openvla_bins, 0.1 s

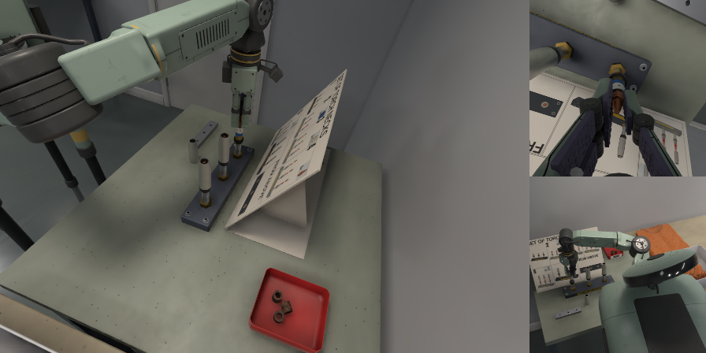R -62 -146 657, -14 69 71, -5 -72 69, 10. Base. Camera 526, 14 -69 -71

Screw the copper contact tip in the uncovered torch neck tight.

128 128 128 122 156 157 0 128 128 128
